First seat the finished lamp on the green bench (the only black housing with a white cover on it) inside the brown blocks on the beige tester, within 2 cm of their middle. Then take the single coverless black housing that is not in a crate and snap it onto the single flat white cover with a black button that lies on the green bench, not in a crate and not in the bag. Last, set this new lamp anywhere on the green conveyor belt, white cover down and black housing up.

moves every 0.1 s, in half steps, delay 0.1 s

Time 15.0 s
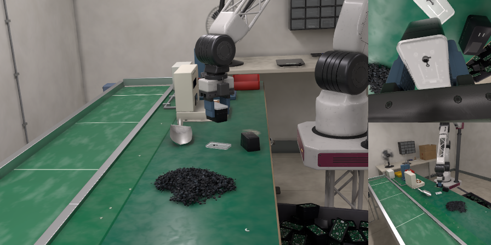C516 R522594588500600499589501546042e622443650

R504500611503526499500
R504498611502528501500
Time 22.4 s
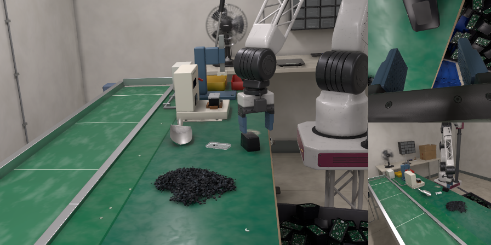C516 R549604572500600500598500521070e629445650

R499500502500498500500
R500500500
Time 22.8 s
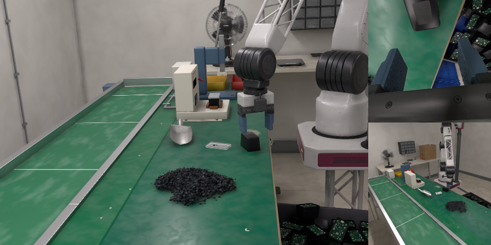C516 R549604572500600500598500522070e629445650

R495514516
R494528526
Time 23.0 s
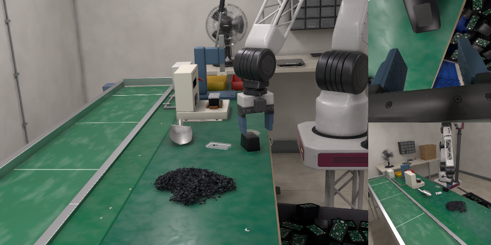C516 R549606574500600500598500522070e628445650

R493542535
R492550537
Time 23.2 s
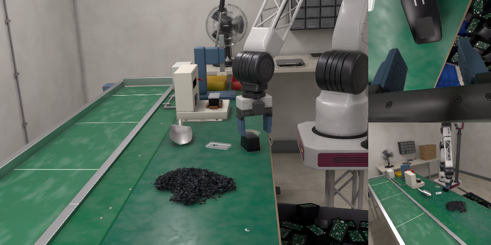C516 R548609576500600500598500522070e628445650

R494552534
R495546525
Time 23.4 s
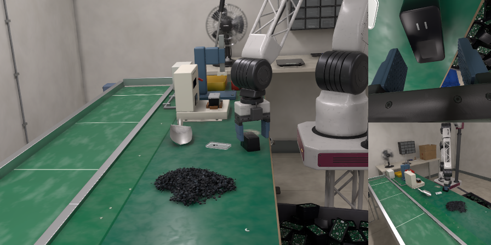C516 R547615581500600500598500522070e625447648

R497534517
R499522509
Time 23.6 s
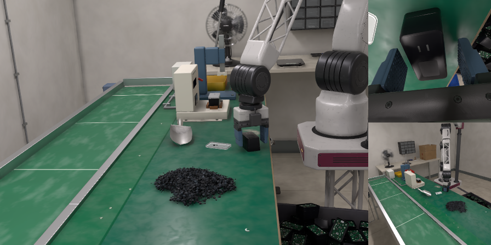C516 R547619583500600500598500522070e623449647

hold
hold
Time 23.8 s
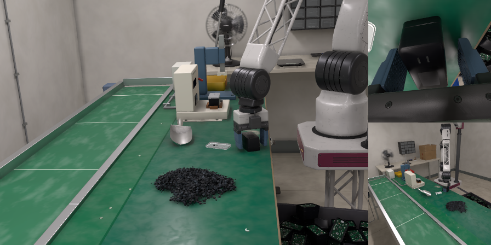C516 R547621583500600500598500522070e622449646

R500500500500502500460
R500500500500502500460
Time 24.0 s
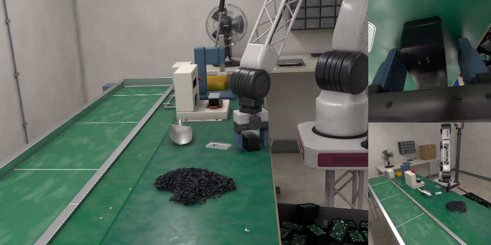C516 R547621583500600500598500521070e622449646

R500500500500500500460
R500500500500500500460
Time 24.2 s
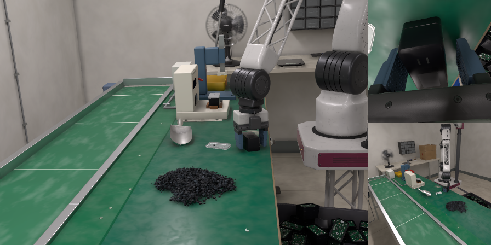C516 R547621583500600500598500521051e622449646

R500500500500500500474
hold
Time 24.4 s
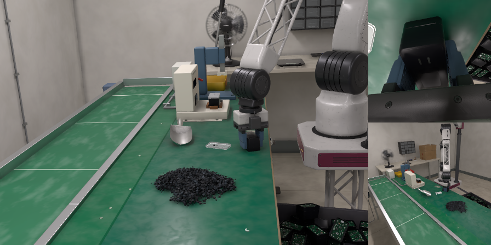C516 R547621583500600500598500521040e622449646

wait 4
R496482500
R492462502500498500500
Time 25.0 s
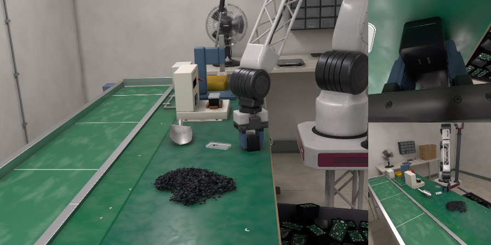C516 R547620583500600500598500521040e623449647

R488448505500490500500
R484444507500480500500e527486525
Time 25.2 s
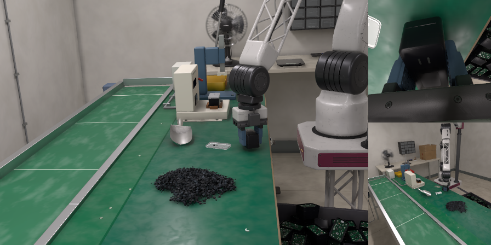C516 R546615584500600500597500523040e625447649

R480448507500472500500e522490522
R478458506500466500500
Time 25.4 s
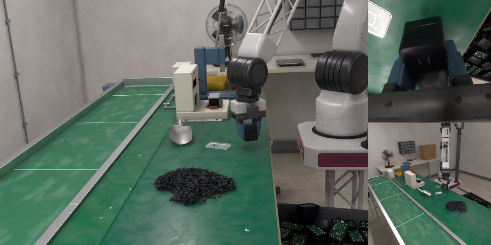C516 R544609584500600500595500531040e628445652

R474468508502462501500
R469474510502462501500
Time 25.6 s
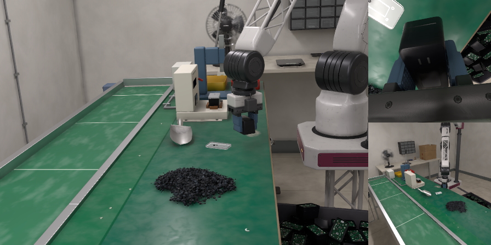C516 R541605585500600500590500543040e629444653

R465482512500462500500
R462490513501462498500
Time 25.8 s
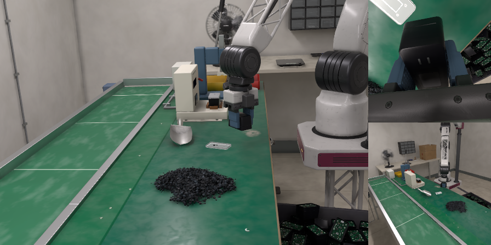C516 R538603586500600500583500556040e628444653

R461500512500464500500
R461508512500464500500
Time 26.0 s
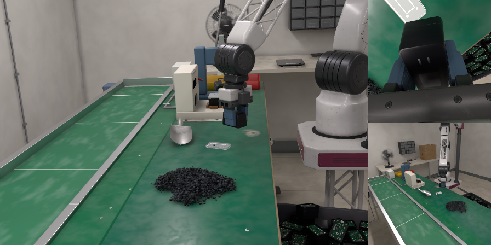C516 R534602587500600500574499567040e625444652

R465518512500462500500
R469526510500464500500
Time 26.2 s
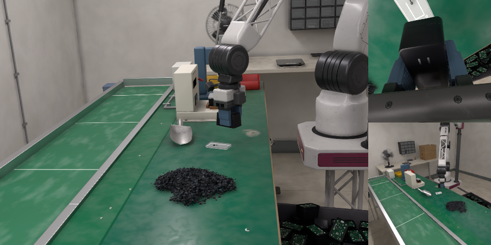C516 R530603589501600500564500576040e622445650

R473542510500470500500
R477554507502478501500
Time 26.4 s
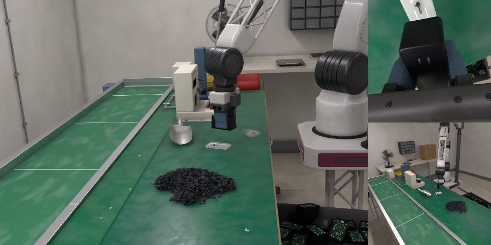C516 R526607590501600500554500584040e618446648

R483552506502488501500
R489540503e477522489
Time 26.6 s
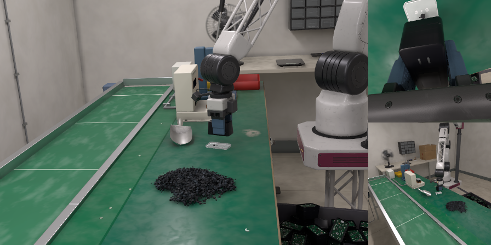C516 R524613591501600501548499588040e613448646

R495522501e490514497
R499508502499500502500
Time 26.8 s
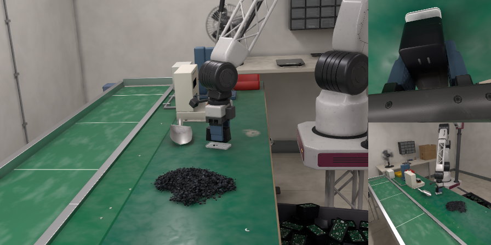C516 R523617591501600501547499588040e612450645

hold
hold
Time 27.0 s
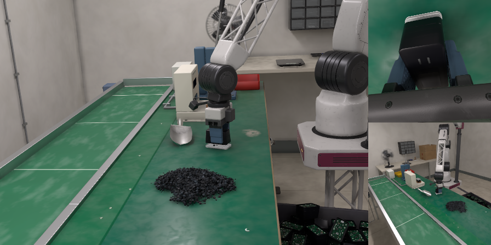C516 R523617591500600501547500588040e612450645

R501504498
R501510498
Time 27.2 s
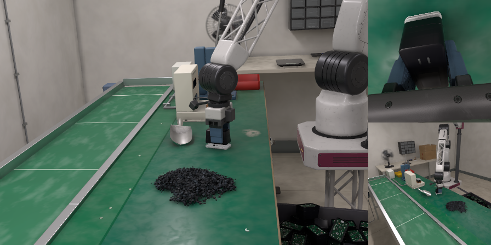C516 R523617591500600500547500588040e612450645

R500512500
R500512500
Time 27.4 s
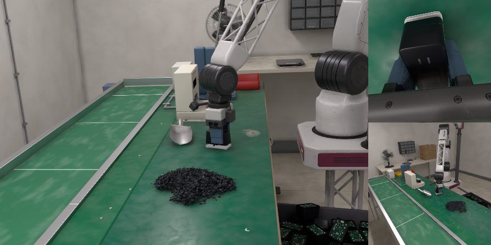C516 R523618591500600501547500588040e611451645

R500512500
R500512500
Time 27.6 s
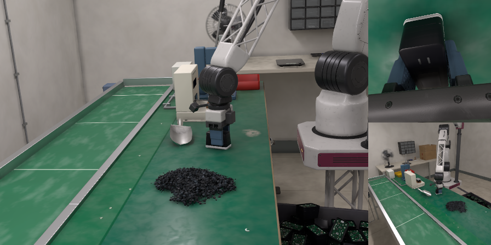C516 R523619591500600501547500588040e611451644

R500514500500500500500
R500518500
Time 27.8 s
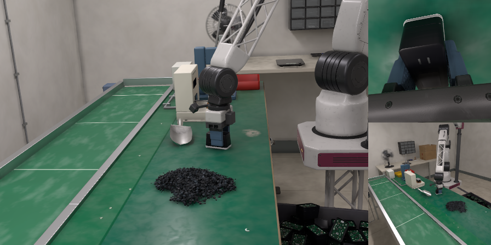C516 R523619591500600500547500588040e611451644

R500520500
hold
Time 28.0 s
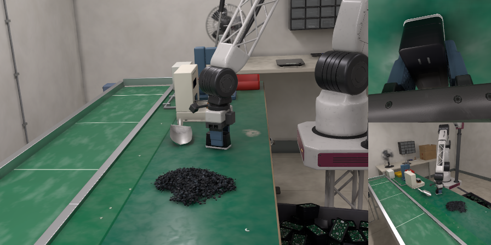C516 R523619591500600501547499588040e611451644

hold
R502506501
R502492501
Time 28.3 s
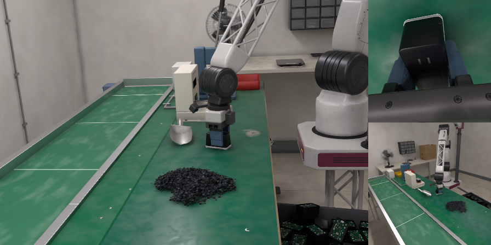C516 R523619591500600501547499588040e611451644

R500470500
R498450499
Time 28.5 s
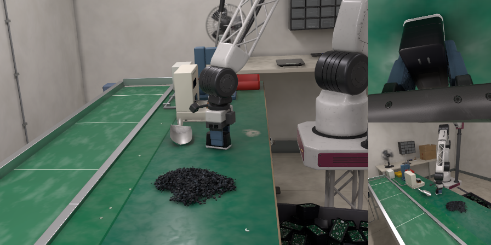C516 R523618591500600500547500588040e612450645

R500452500
R500466500
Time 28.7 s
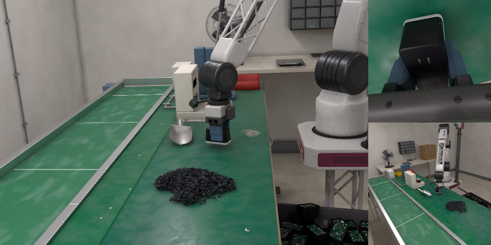C516 R523612591500600500547500588040e615448647

R502484501
R500494500
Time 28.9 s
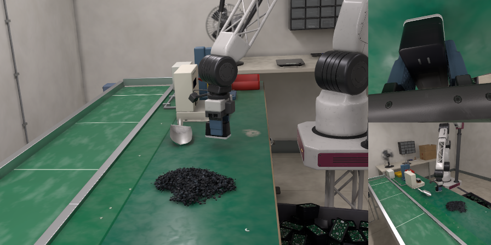C516 R523609591500600500547500588040e616447648

hold
hold
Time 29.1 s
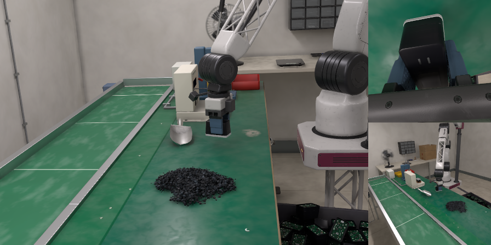C516 R523609591500600500547499588040e616447648

R487486502
R475470504
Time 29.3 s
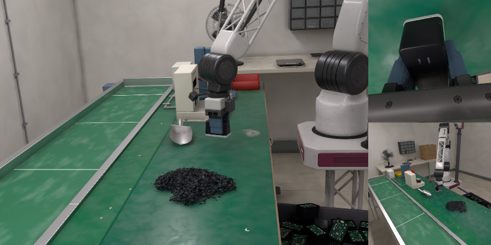C516 R523609591500600500547499588040e616447648

R455460506
R442458508
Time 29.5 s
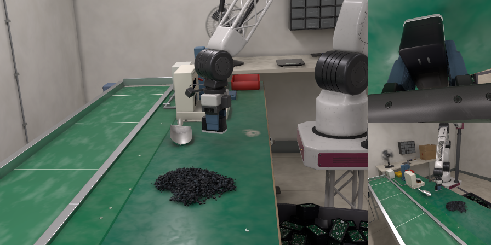C516 R518604592500600500547500588040e616446648

R429464510
R421474512
